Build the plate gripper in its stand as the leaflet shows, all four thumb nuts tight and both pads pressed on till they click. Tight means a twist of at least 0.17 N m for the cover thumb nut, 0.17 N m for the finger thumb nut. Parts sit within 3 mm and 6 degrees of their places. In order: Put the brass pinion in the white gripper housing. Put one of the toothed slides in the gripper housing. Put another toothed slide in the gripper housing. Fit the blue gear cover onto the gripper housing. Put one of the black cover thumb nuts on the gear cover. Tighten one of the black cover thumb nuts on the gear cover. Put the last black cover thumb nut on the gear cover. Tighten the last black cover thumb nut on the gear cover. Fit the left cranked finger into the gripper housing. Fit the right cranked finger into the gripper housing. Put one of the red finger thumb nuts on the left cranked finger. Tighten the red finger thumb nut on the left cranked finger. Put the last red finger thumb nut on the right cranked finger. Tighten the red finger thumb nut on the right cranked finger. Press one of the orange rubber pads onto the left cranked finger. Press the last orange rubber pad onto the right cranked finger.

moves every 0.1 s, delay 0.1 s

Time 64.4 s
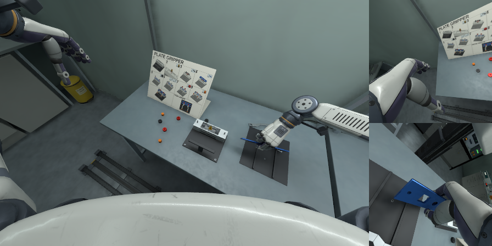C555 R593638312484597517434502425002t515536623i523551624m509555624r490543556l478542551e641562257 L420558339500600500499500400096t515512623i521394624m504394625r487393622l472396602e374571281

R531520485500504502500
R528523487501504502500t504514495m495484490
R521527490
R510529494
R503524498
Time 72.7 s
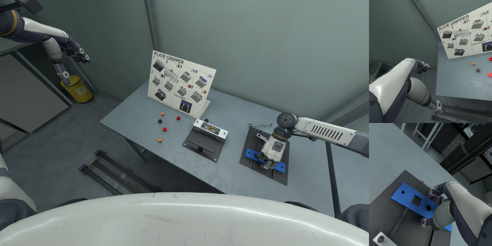C555 R603657301500600501454500411050t515512625i524576626m506577625r491540566l479539560e639568262 L420558339500600500499500400096t515512623i521394624m504394625r487393622l472396602e375571281

Rt501515498i499495499m500495498r499500497l500500498
Rt501524496i499491498m500490497l501500497
Rr500500497
R500497500t501522496i499488498m500488497r500500497l501501497
R500490500
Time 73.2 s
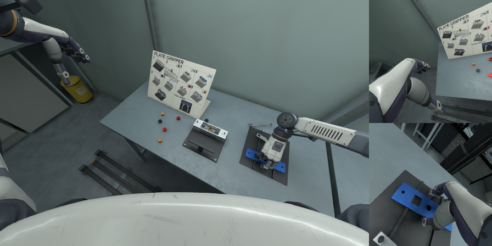C555 R603657301500600500454500411047t515515624i524576625m506577625r490540562l479539556e639568262 L420558339500600500499500400096t515512623i521394624m504394625r487393622l472396602e374571281

R500475500t502522496r500500497l500500498
R497461502r500500497l500500498
R490453507
R478456513m499489498r500501497l500501498
R466469521e493499523
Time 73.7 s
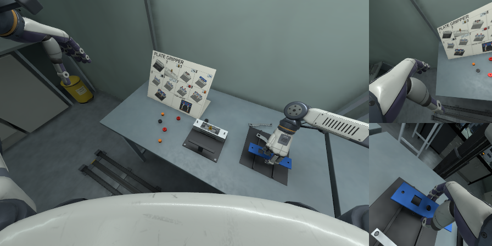C555 R601641303500600501454501411047t515514624i524576625m507576625r490540559l479540553e640565259 L420558339500600500499500400096t515512623i521394624m504394625r487393622l472396602e374571281

R456483527e487502537
R452490531r500501499l500501499
R451491531
R451491530500501501500
R451490529r499501499l500501499
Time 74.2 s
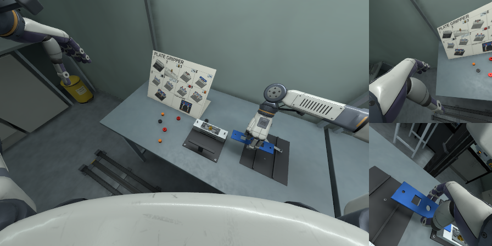C555 R578632317500600500454500411047t515514624i524576625m506576625r490542557l478541552e634566276 L420559339500600500499500400096t515512623i521394624m504394625r487393622l472396602e374571281

R451490529e471502541
R451490530
R451491530500501500500
R451492530
R451492530
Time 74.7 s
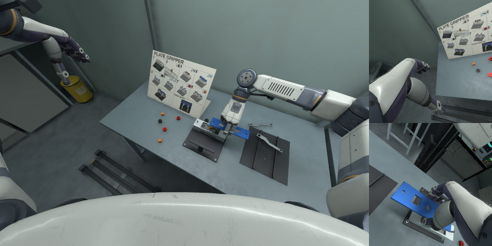C555 R553627332500600500452500412047t515514624i524576625m506576625r490542556l478542551e618568296 L420558339500600500499500400096t515512623i521394624m504394625r487393622l472396602e375571281

R457498526e461500529
R471513517
R487524508
R498520502
hold
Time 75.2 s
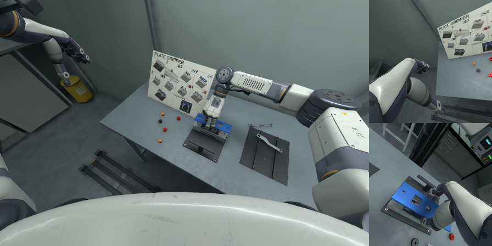C555 R538633341500600499452500412047t515514624i524576625m506576625r490542556l478542551e602571308 L420559339500600500499500400096t515512623i521394624m504394625r487393622l472396602e375571281

hold
hold
hold
R499501500
R499504499501500501500
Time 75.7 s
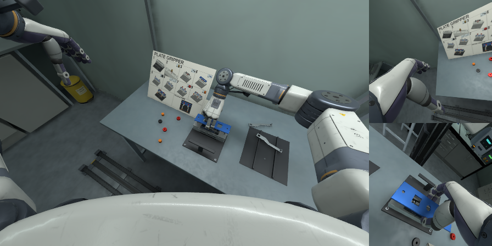C555 R538633341500600500452500412047t515514624i524576625m506576625r490542556l478542551e602572308 L420559339500600500499500400096t515512623i521394624m504394625r487393622l472396602e375571281

R499506499
R500506499501500501500
R499505499501500501500
R499505498501500501500
R499506499501500501500
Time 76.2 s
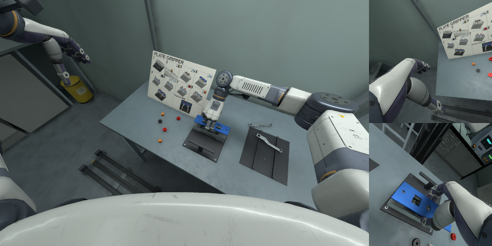C555 R537636341498600502452501412047t515514624i524576625m506576625r490542556l478542551e602574308 L420559339500600500499500400096t515512623i521394624m504394625r487393622l472396602e374571281

R500506500
R501506500
R500506500
R500506500
R500505500
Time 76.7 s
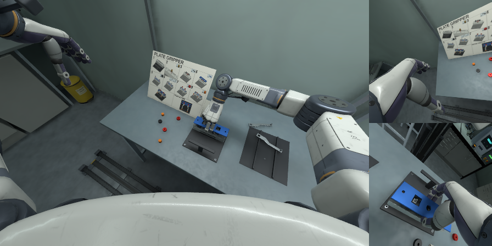C555 R537639341497600502452501412047t515514624i524576625m506576625r490542556l478542551e602575307 L420559339500600500499500400096t515512623i521394624m504394625r487393622l472396602e374571281

R500506500
R500506500
R500506500
R500505500
R500506500
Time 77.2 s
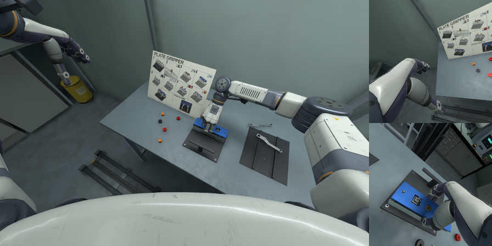C555 R538643341497600502452501412047t515514624i524576625m506576625r490542556l478542551e601577307 L420559339500600500499500400096t515512623i521394624m504394625r487393622l472396602e374571281

R500505500
hold
hold
R500501500t501520497i499490499r500501500
Rt501509499i500496500m500495499
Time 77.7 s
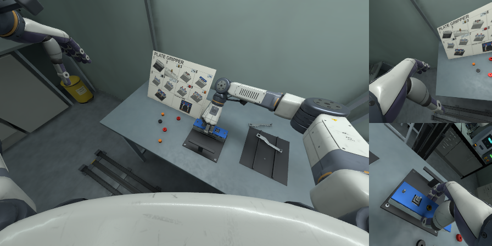C555 R538644341497600502452501412047t515514624i524576625m506576625r490542556l478542551e601578307 L420559339500600500499500400096t515512623i521394624m504394625r487393622l472396602e374571281

Rt500499500i500501500m500501500r500499500
R500500500t500497500i500503500m500503500r500499500
Rt500496500i500504500m500504500
Rt500490500i500512500m500512500r500499502l500499501
Rt500493500i500510500m500510500r500499506l501498505
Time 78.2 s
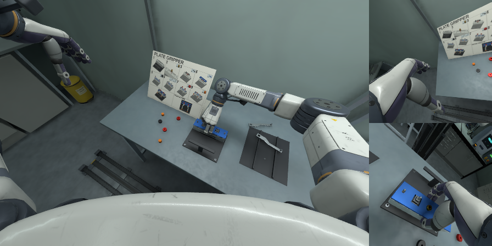C555 R537644341497600502452501412054t515511624i524580625m506580625r490542556l478542551e601578307 L420559339500600500499500400096t515512623i521394624m504394625r487393622l472396602e374571281

Rr500499505l500498504
R500499500l501498504
R499487500500501500500r500500502l501499504e503491501
R497470501500502501500r500500502l501499504e505484502
R483468505500509501500t500501500r500500502l500500503e499486505
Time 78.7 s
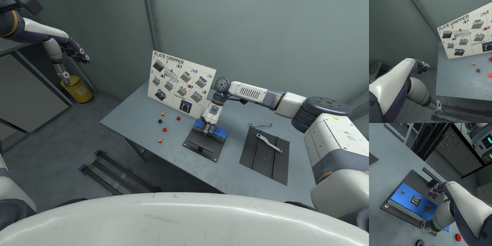C555 R537641341497600503451501413069t515504624i524589625m506589625r490541562l479539557e601577307 L420559339500600500499500400096t515512623i521394624m504394625r487393622l472396602e374571281

R464480510499519500500r500500502e487495509
R449495515499526500500r500500502e478502512
R444502518499528500500r500500502
R444506517499528500500
R444506517499529500500
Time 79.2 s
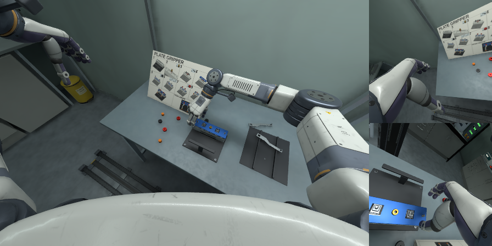C555 R517634347498600502423500436069t515505624i524589625m506589625r490540565l478539559e595574311 L420558339500600500499500400096t515512623i521394624m504394625r487393622l472396602e375571281

R444507516500530500500e472503510
R444506517500529500500e470500510
R444506517500529501500e468499510
R444507517500529501500e465499509
R444507517500529500500e461496508
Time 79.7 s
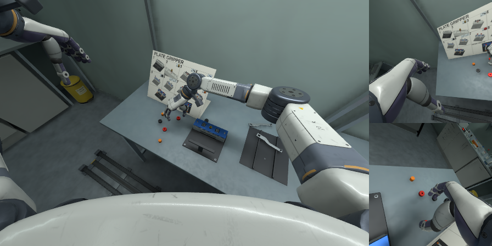C555 R489637356499600500402499481069t515505624i524589625m506589625r490540566l478539559e579575317 L420558339500600500499500400096t515512623i521394624m504394625r487393622l472396602e375571281

R444507517500529500500e455494508
R452510515501525500500
R465515511501518500500
R480514506501511500500
R493508503
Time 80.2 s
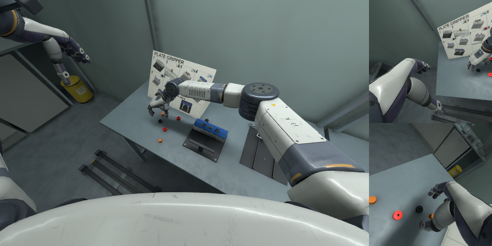C555 R466643362500600499402500522069t515505624i524589625m506589625r490540566l478539559e559574320 L420558339500600500499500400096t515512623i521394624m504394625r487393622l472396602e375571281

hold
hold
hold
R500512500t500509500i500492500m500492500
R500524500t500513500i500488500m500488500
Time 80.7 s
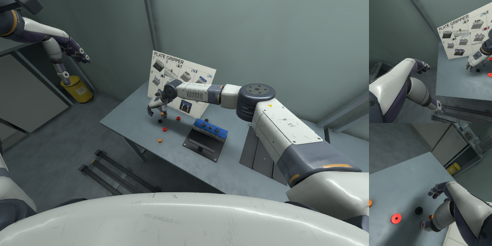C555 R465644363500600500403500524068t515505624i524589625m506589625r490540566l478539559e557575320 L420558339500600500499500400096t515512623i521394624m504394625r487393622l472396602e375571281

R500527499t500512500i500488500m500488500
R500523500t500510500i500489500m500488500
R500519500t500501500i500499500m500498500
R500517500t500508499i499496499m500496499r500500499l501500499
R500510500t500503500i500497500m500498500r500500501l501500500
